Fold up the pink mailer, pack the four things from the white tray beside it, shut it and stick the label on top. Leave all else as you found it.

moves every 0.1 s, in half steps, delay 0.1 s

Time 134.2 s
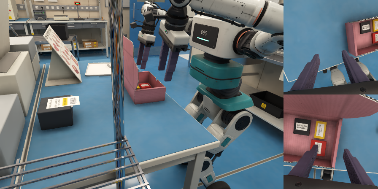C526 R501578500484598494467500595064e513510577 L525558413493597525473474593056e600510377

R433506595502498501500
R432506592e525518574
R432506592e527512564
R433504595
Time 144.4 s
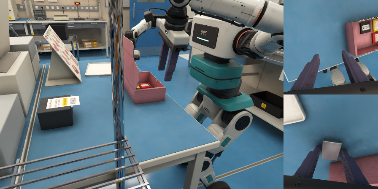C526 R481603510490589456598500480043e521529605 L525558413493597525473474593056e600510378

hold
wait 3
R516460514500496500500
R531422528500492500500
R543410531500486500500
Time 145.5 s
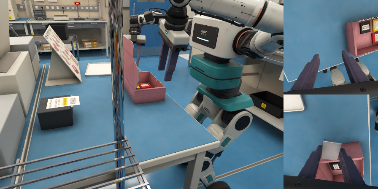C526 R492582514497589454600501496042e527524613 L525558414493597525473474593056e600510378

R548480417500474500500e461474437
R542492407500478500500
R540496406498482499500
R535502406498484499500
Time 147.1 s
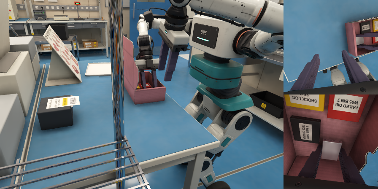C526 R516603460515589457595500532042e508527563 L525558413493597525473474593056e600510377

hold
hold
R501502503500500500510 L482458525
R501494503500500500509 L461416550500498500500
R499452506 L452404564
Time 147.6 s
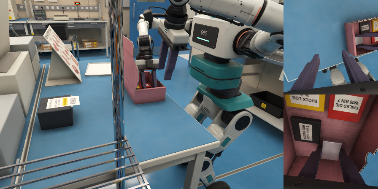C526 R516603460514589457595500532042e508527563 L523554415493596525473474592056e598508379

R496406509 L450412565500498500500e439444560
R495388515502500501500 L443432575
R496392527 L435456587500498500500
R494404550504502500500 L428476592
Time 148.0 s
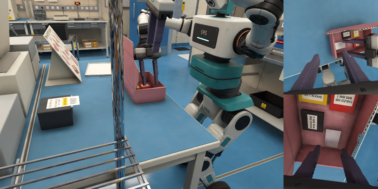C526 R516586463514589457595500532051e509519567 L512535430493597525471474592056e584496392

R490418573506502501500 L426484596499498502500
R489428585508502502500 L428480597499496502500
R485434593509504500500 L431476589
R480438594509504500500e527474564 L446492568
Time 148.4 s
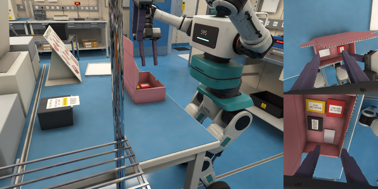C526 R514567477512591460595500530051e513511579 L496530452493597525469475592056e567493413

R471444595511502501500 L464510543
R451462590511502501500 L483512518
R430480584511504501500
R417490578511504501500
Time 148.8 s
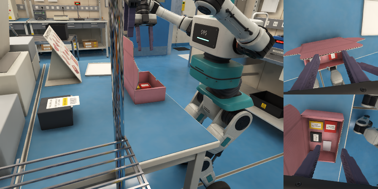C526 R507555498511593466596499528051e519508592 L488530462493597524469475592056e559494427

R408496569510504502500
R397504551510504502500e491498481
R387510533512504503500e483494457
R385516519512504503500e476498438
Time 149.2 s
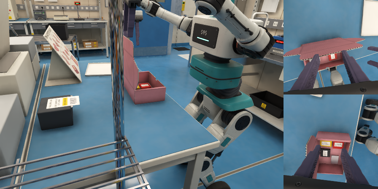C526 R487553513509595472597498525051e519509594 L488530463492597524469474592056e560494427

R389524514510504502500e475504431
R414540508510504502500
R443550504509504504500
R471536502
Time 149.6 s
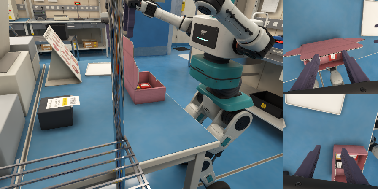C526 R465558517509597478597496522051e514510580 L488530462492597524469474592056e560494427

hold
hold
hold
R500502500500500500504 L500512500
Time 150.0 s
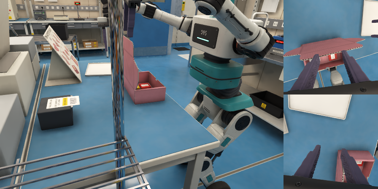C526 R462562517507598480598497521051e513512578 L488530462492597524469474592056e560494427

L502522501e509500480
R500500500 L506520501
L508512502
L511510505
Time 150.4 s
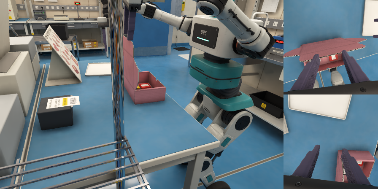C526 R462563517507598480598497521055e513512578 L489533463492597524469474592056e561494424

L515514505
R498502499 L521516508
L528518511
L538522513
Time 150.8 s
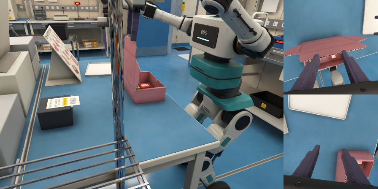C526 R462562517507598480598497521055e513512578 L492533464491597524469475592056e563493420

L547528518
L549544519
L545562517
L532578513e516518461
